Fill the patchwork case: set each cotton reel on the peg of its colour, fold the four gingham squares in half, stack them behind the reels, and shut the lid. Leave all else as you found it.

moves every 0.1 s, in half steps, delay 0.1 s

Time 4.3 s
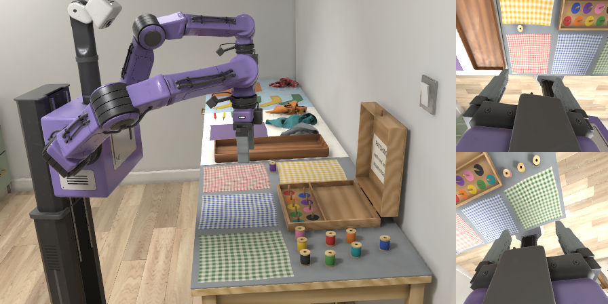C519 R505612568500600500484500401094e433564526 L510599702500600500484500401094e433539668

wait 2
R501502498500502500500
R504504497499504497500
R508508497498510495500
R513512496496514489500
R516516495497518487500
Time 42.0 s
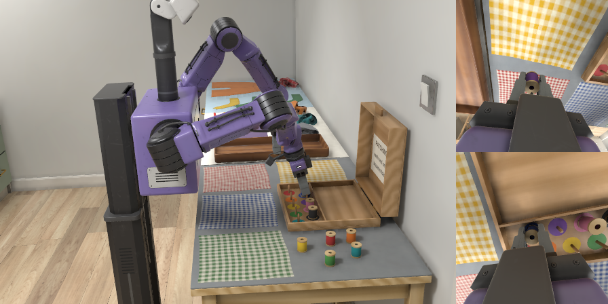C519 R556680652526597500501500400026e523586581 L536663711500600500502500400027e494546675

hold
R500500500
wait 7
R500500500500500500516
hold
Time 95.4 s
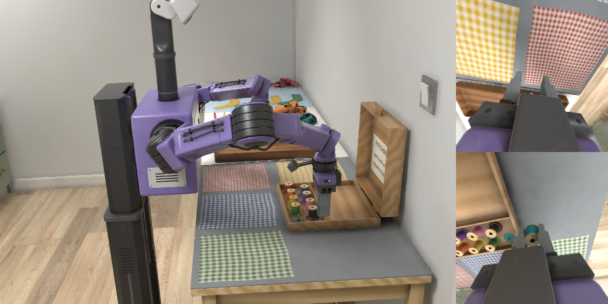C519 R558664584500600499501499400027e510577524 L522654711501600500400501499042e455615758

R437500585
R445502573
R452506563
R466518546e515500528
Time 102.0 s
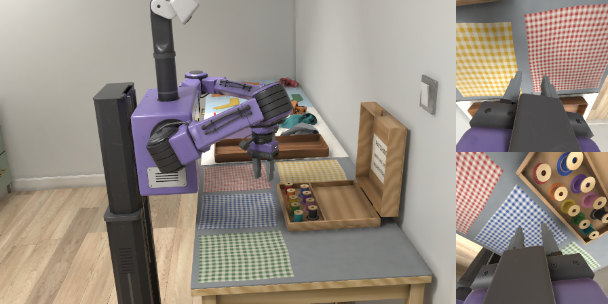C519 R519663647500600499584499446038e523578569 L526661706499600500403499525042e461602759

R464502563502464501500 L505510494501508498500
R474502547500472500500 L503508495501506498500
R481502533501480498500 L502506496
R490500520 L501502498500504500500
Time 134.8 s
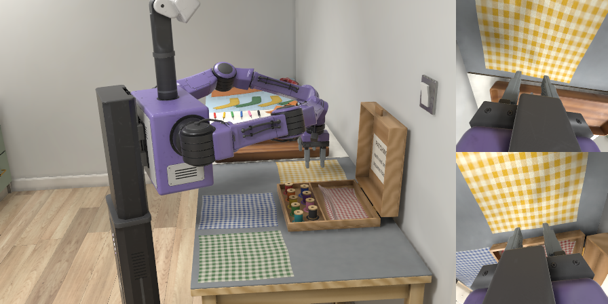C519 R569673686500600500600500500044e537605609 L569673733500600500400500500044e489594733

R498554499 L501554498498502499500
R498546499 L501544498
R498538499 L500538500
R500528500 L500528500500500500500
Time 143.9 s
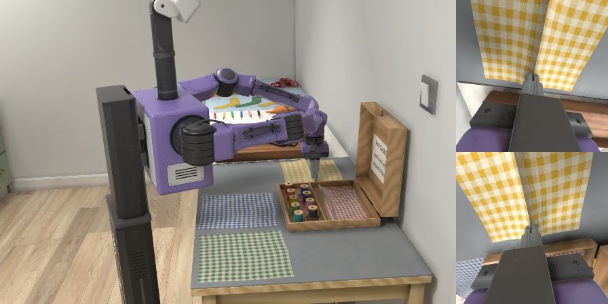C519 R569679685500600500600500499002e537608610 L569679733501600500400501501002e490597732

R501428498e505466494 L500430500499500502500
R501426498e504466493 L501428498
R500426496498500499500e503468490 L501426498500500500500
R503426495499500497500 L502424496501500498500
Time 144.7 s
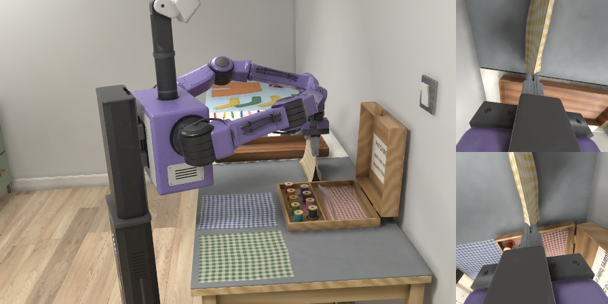C519 R569656685503600500600497499002e538594607 L570656732503600500400503501002e486584733

R503444495500498496500 L502444496500500496500
R502456496 L502456496
R501474498
hold
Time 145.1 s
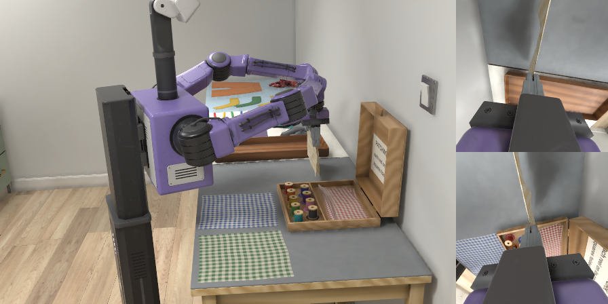C519 R570648684505600500600495500002e538590606 L570648732504600500400504501002e484582733

hold
hold
L500498500
hold
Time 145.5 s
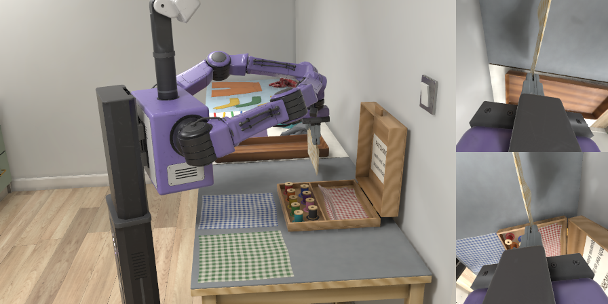C519 R570647684505600500600495500002e537590606 L570648732504600500400504501002e484581733

hold
L500500500
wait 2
R501500494499500497500 L501500494501500498500
R502498487 L501498489
R503498477500500496500e513496471 L502498479500500496500
R504496466e516494459 L501496467
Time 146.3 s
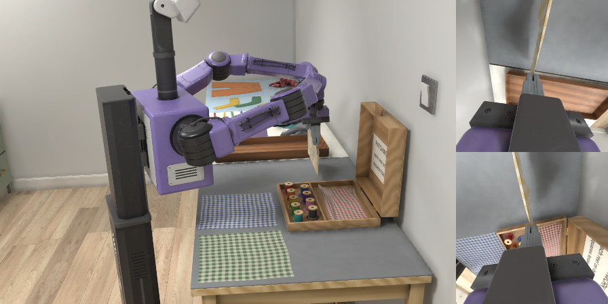C519 R570647683506600499600494500002e538589604 L570647731505600500400505501002e484581733

R504496453500500496500e520490443 L503496454501498494500
R506494440501500494500e522484430 L505494442501498494500
R506492427500500491500e522480417 L505494428500498491500
R506492416498500490500e519480409 L506492418500498491500
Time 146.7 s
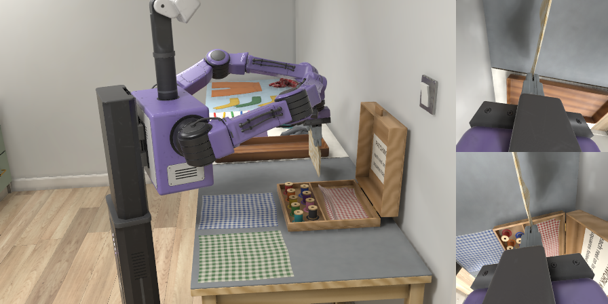C519 R571647676509600500600491500002e542587594 L571647724508600500400508500002e484579732

R506492407498500490500 L506492409499500488500
R508492403498500490500 L506490404499500488500
R508492399499498488500 L506492400500498487500
R508492399499498488500e501488395 L507492398500498487500
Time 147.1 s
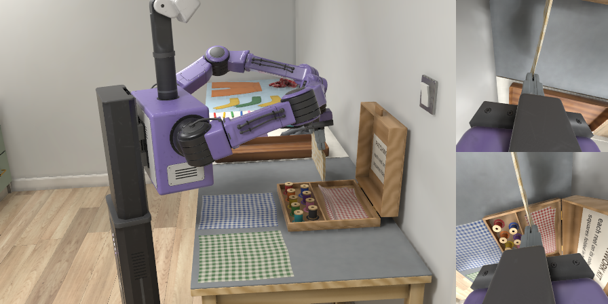C519 R572646662514599500599486500002e544584579 L572646710514599500401514500002e484575729

R509492397499498488500e497494395 L508492399500498487500
R511494398499500488500e493500398 L508494399500498487500
R511496398499500488500e488500400 L510496400500498487500
R513498399498500486500e482502402 L512498401500498487500
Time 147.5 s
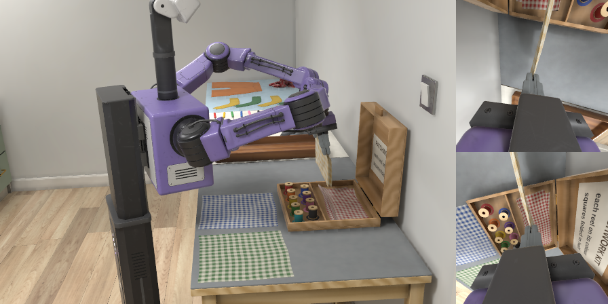C519 R574644647521598501598479501002e543583563 L573644695521598500402521498002e486571723

R514498397498498486500e478506402 L513498399500500487500
R515500398498498486500e475514402 L515498400501500485500
R515500398498500486500 L515500400501500485500
R517500399498500486500 L515502400499498484500e520492447
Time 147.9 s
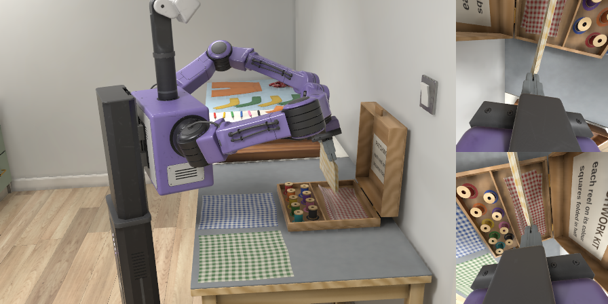C519 R576644631528596501596472502002e540585548 L575644679528596501404528498002e489569716

R521502401497500483500 L521504401499498484500e522498444
R526504403497500483500 L528504404500498482500e523504440
R540510415497500483500 L540510415500500482500
R552514428499500484500 L551514429500500482500
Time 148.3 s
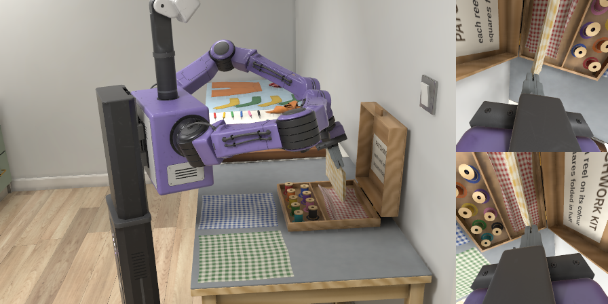C519 R579644618535594500594465502002e535587538 L578645666535594501406535497002e492569709

R563520451500500487500 L562518453501500485500
R565520472500500487500 L566520475500500487500
R563520487499500488500 L564520489501500489500
R556518495498500490500 L559520498500500491500
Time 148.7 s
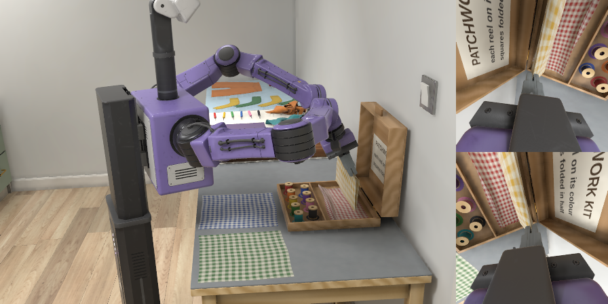C519 R589647609543590501590457502002e533591531 L587647656542591501409542498002e497574699

R547516499499500493500 L548516502500500491500
R540512500501500494500 L541514503
R529508501 L530508504501500494500
R520506501 L521506504
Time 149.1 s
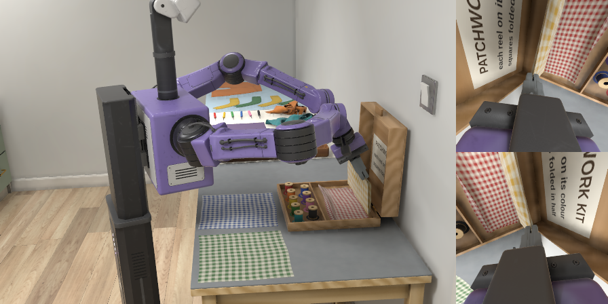C519 R595650608546589500589454502002e534592533 L594650656546589501411546498002e499578697

R511502501499500497500 L513502505
L507502504
hold
hold
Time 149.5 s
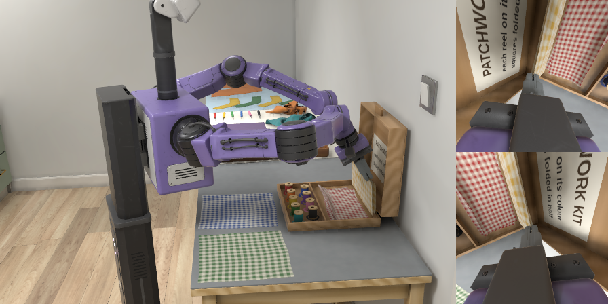C519 R598650608547588500588453502002e534592534 L597650656547588501412547498002e500581695

hold
hold
hold
hold
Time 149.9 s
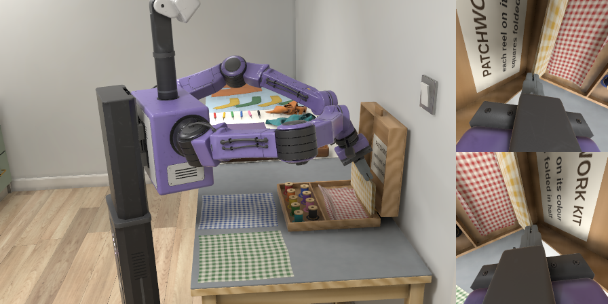C519 R598650608547588500588453502002e534592534 L597651656547588501412547498002e500581695

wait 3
R499502502500500500500 L499502502
R496504503e501510498 L496504503
R494512504502498501500 L492510503
R491516504 L490516502
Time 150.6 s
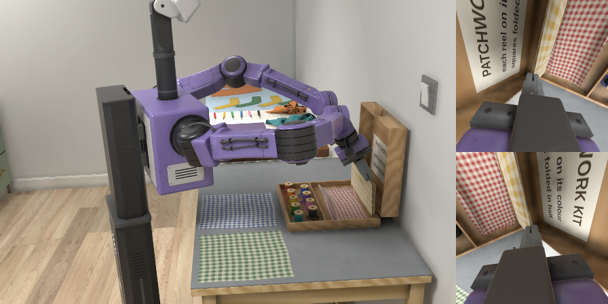C519 R598651608547588500588453502002e534592534 L597651656547588501412547498002e500581695

R489526504 L487524503
R487530503 L486532502
R484534501 L481536502
R478534500499500502500 L478536500501498503500
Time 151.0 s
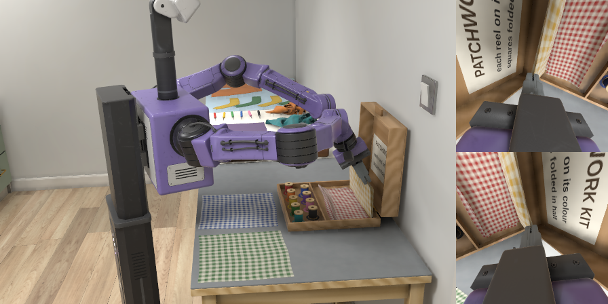C519 R597654609547588502588453503002e534594533 L595654656547588501412547498002e500580696

R473534500 L473534500
R469532500501500503500 L469532500e497496510
R469532500 L467532499
R466532501 L467530499499500502500
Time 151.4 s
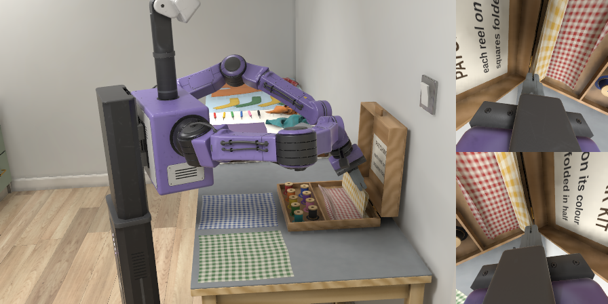C519 R592660609546589502589454503002e534596532 L591660656546589502411546497002e500580697

R466532501 L469530500
R466532501501500503500 L468530502
R467532499 L466532501
R467532499 L466532501501500503500
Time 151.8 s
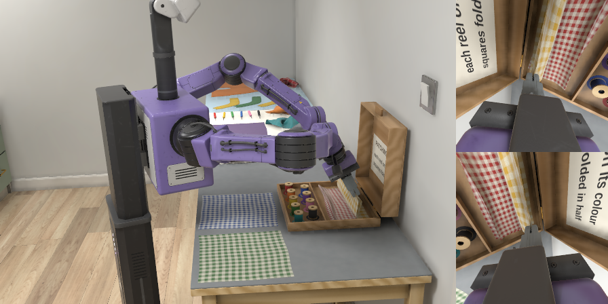C519 R587665609546589502589454502002e533597531 L586665656546589502411546497002e499578698

R467532499499500502500 L467532499
R467530499 L467532499
R469530500499500502500 L467532499499500502500
R467530499 L466532501
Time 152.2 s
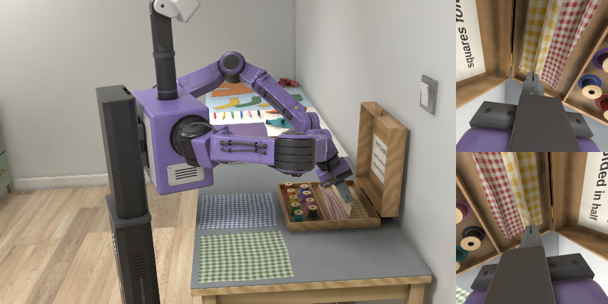C519 R582670609545589502589455502002e533598531 L581670656545589502411545497002e499577697

R466530501501500503500e499516497 L466530501501500503500
R464530500 L464528500501500503500e498496499
R464526500501500503500 L464526500501500503500e498496499
R465526498 L464524500e496494500
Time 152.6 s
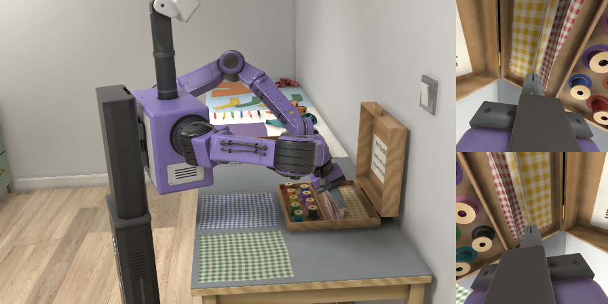C519 R578674609544590502590456502002e533600530 L577674656544590502410544497002e498576697

R469520500499500502500 L469520500499500502500e496492498
R473518500499500502500 L473516500e497494496
R479512501 L479514501e499496497
R485508499 L487510500499500502500e499498497
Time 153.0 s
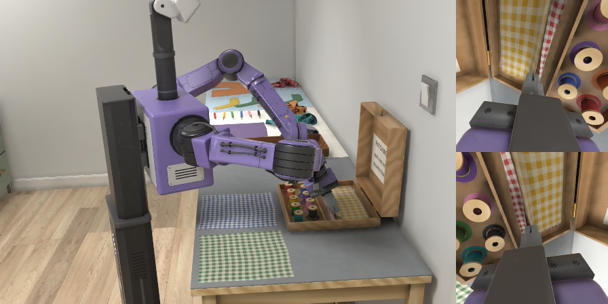C519 R573677609543590502590457502002e532602529 L572677656543590502410543497002e498575697

R491504500 L491506500
hold
hold
hold
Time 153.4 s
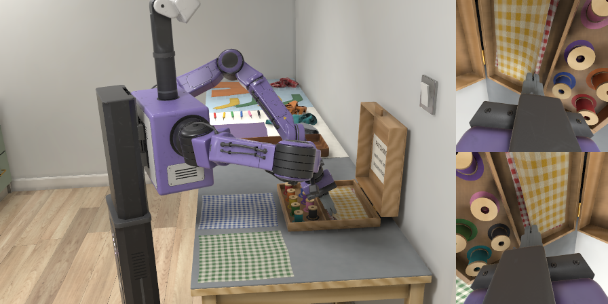C519 R571678608543590502590457502002e532602529 L570679656542591501409542497002e498574696

R500500500
hold
R500500500500500500512 L500500500500500500512
hold
hold
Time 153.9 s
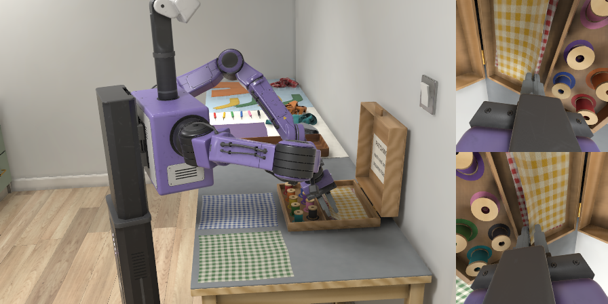C519 R571678608543590502590457502014e532602529 L570679656542591501409542497014e498574696

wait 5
R497498501 L497496501
R494496499 L493494501
R489490499499500502500 L488488501
R485486499 L485484499
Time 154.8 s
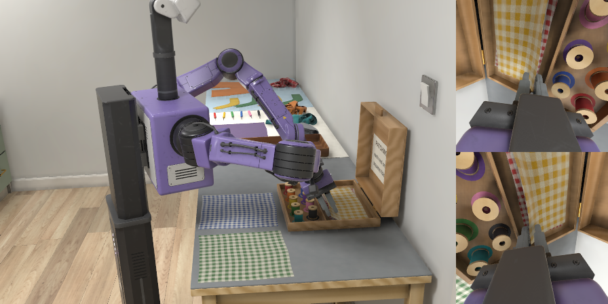C519 R570678608542591502590458502014e532602529 L569678656542591501409542497014e497574697

R480478499 L480476499
R478470500 L478472500500502500500
R478464500 L478464500
R481460502499500502500 L480462499501502503500
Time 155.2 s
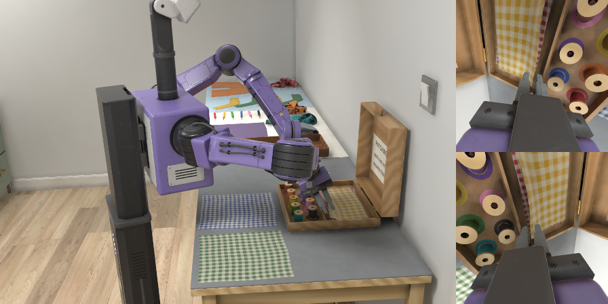C519 R567674608542591502591458503014e531601528 L566674656543591501410543497014e495569697

R487460500499500506500 L485458499501500507500
R489460499500500509500 L489458499500500509500
R494458499499500511500 L491458500499500511500
R493458501499500511500 L492458498499500511500
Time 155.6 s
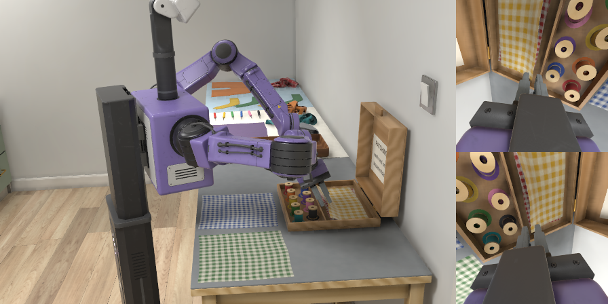C519 R565668608539592501592461503014e530598527 L564668656539592501408539498014e493566700

R495462502499500511500 L494464499499500511500
R496472500 L496472500500500509500
R497484501
R498492499
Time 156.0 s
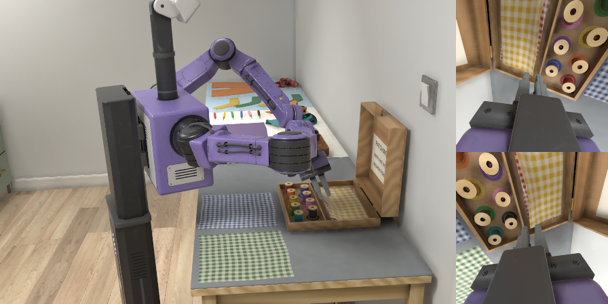C519 R565663608534594501594465503014e530596527 L563663656535594501406535498014e492566702

R500496500
hold
hold
hold
R494500504501500503530 L491498504499498502530
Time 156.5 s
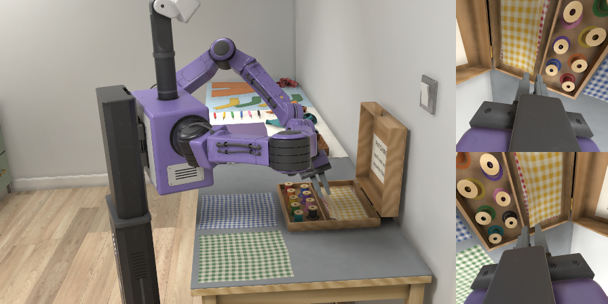C519 R565662608534594501594466503014e530596527 L563663656534594501406534498014e492566702

R485498508500498504500 L480498508500498504500e494496513
R471496517499496506500 L464496518499496506500e487488521
R456494525499494511500 L447494525500494509500e479480528
R442492536498490513500 L427492535500490513500e470472534
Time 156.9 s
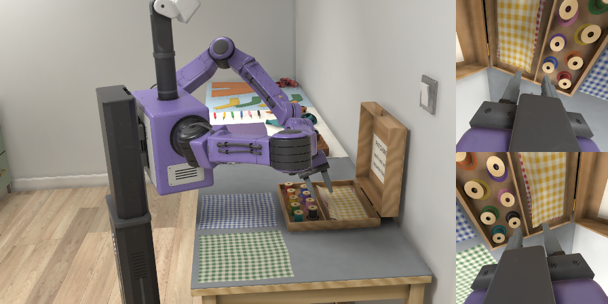C519 R561662610532595501595468504044e531595528 L559662658532595501405532496044e490564705

R427492544498488517500 L410492542498488517500
R417492550499486520500 L396492546499486520500
R412492554498486521500 L389492552498486521500
R410496555499486520500e528482555 L384494552498484521500
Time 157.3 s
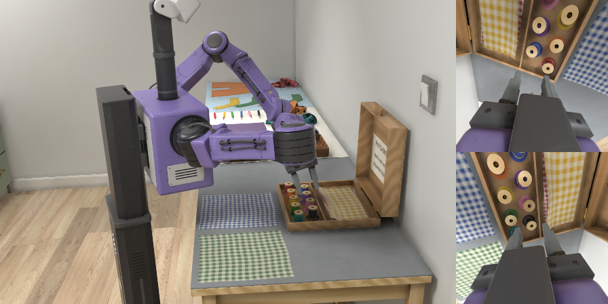C519 R550661617523597502597477511044e534592533 L545661664523597502403523489044e483559711

R410500555497484519500e531486558 L384498552497484519500
R410504555498484517500 L384504552497484519500
R411506556496484516500 L384508552496484516500e442478549
R411508556496484516500 L383510551496482516500e442482549
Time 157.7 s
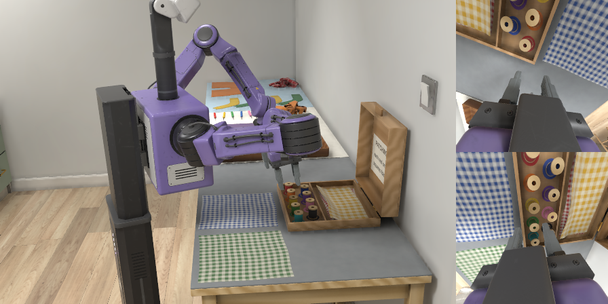C519 R536661626513599502597486519044e539590543 L527661672514599502403514481044e475554718

R413510557496484516500 L384512549496482516500e440486548
R414510555497484514500 L385512550496482516500e439488545
R417512554497484514500 L391512548497484514500e438490543
R425510547498484513500 L402510543498486513500
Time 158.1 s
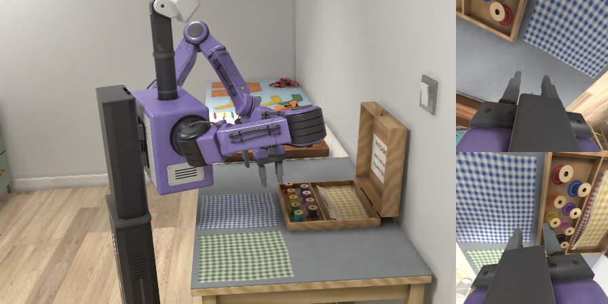C519 R524662633506600501596493527044e542588552 L512663679507600501404507473044e468552724

R436508542499486511500 L415508536498488513500
R453506532500490509500 L436506526
R467504521499494506500 L453504517498494508500
R480504512 L472502511500496504500
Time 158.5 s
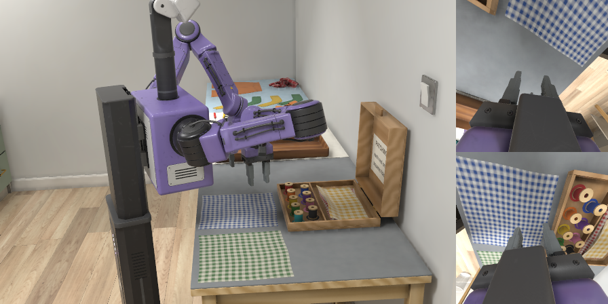C519 R514664640500600500594500533044e544588564 L498664684501600500406501467044e458551730

hold
hold
hold
hold
B500500499
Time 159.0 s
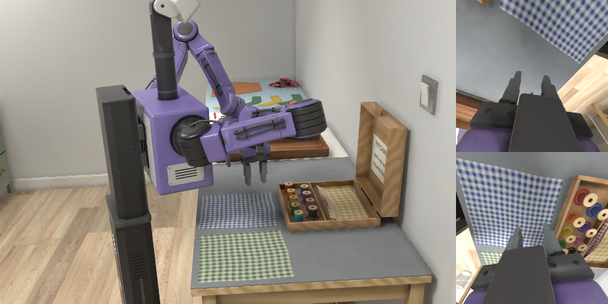C519 R513664641500600500594500534044e545588566 L496664685500600500406500466044e457551730

B497500490
B492500475
R499498497 L501500498 B485501456
B480501441
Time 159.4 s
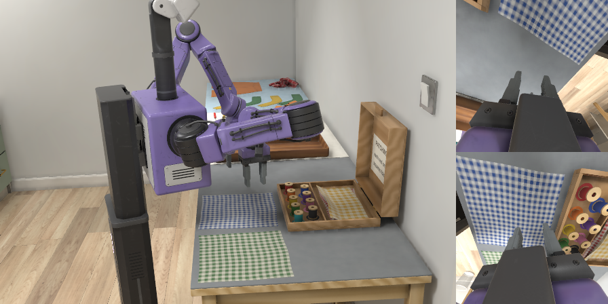C519 R511664635500600500596501528044e538588558 L498664681500600500404500471044e461551728

L498498495 B477501432
R497500496 B477501430
R500500500 L500500500 B478501432
B481501441
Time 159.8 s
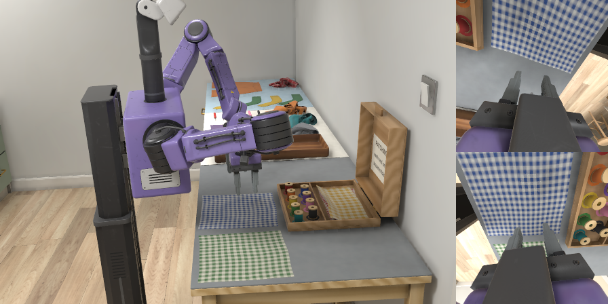C519 R504664620500600500599500512044e521588542 L498664667500600500401500488044e469551721

B485501455
B491500473
hold
R503500504 L503502504
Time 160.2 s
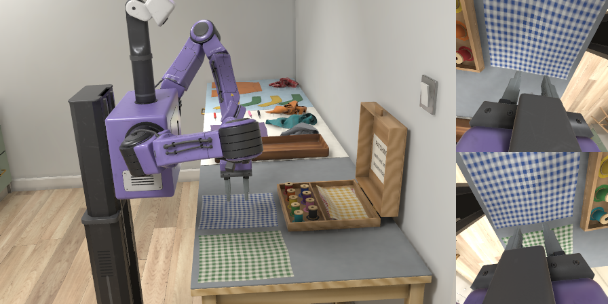C519 R497664610500600500600500500044e502588529 L497664658500600500400500500044e476551714

hold
L499500502
hold
hold
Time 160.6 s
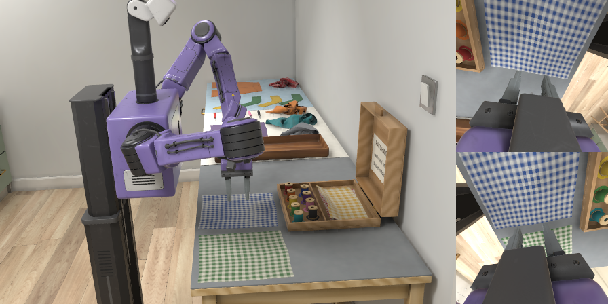C519 R498664611500600500600500500044e502588530 L497664658500600500400500499044e476551714

hold
hold
hold
hold
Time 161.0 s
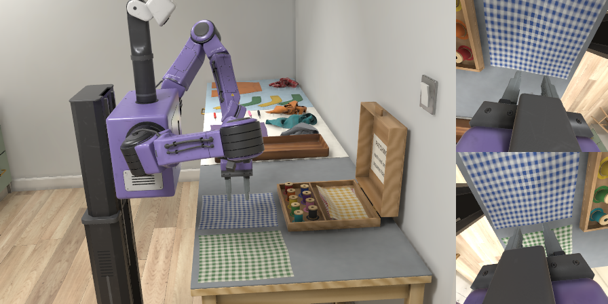C519 R498664611500600500600500500044e502588530 L497664658500600500400500499044e475551714

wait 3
R500508500 L500508500
R498518499 L500518500
R497536501 L500534500
R497550501 L499550502500502500500
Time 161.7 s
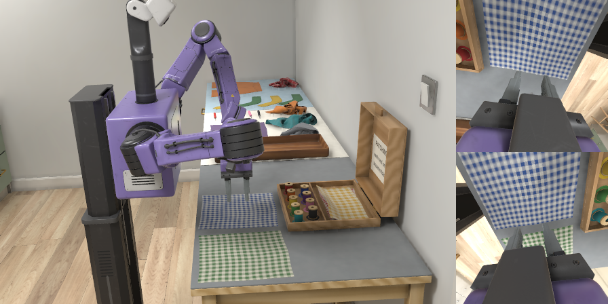C519 R498665611500600500600500500044e503588530 L497665658500600500400500499044e476551714

R497560501500502500500e512538508 L499560502
R496566500 L497566501
R496564500 L498564499
R498560499 L498558499e543524463
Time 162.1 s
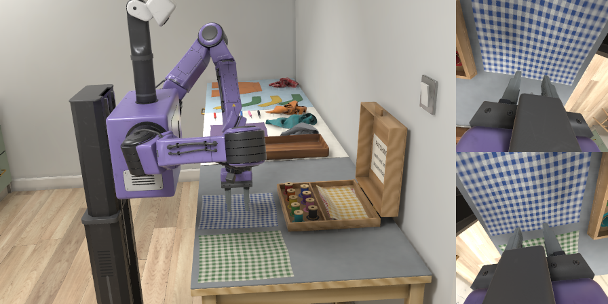C519 R497676611500600500600500500044e505595532 L497676658500600500400500500044e484554707

R500550500 L500548500e538522470
R500542500 L500540500e530520477
R497530501 L500530500
R500522500 L500522500
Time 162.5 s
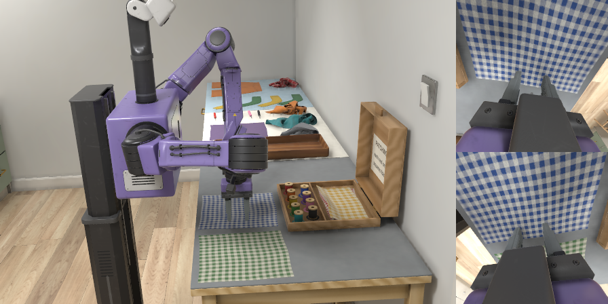C519 R497683611500600500600500500044e506599533 L497683658500600500400500500044e489557702

hold
L500506500
R500502500
hold
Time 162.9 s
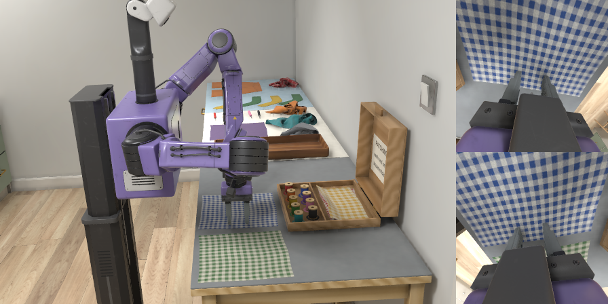C519 R497684611500600500600500500044e506600533 L497684658500600500400500500044e490558701

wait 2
R500502500 L500502500
R500504500 L500504500
R500508500 L500506500
R500508500 L500508500
R500508500 L500508500
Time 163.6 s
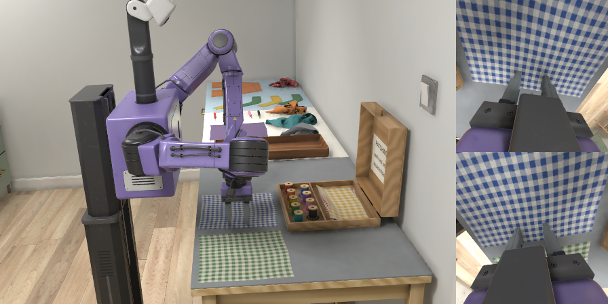C519 R497685611500600500600500500044e506600533 L497685658500600500400500500044e491558701

R500510500 L500508500
hold
hold
hold
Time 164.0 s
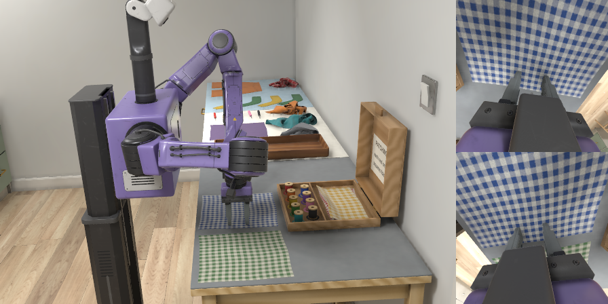C519 R497685611500600500600500500044e506600533 L497685658500600500400500500044e491558700

R500510500500500500497 L500508500500500500497
R500508500
R500506500 L500506500
R500506500500500500497 L502504501500500500497
hold
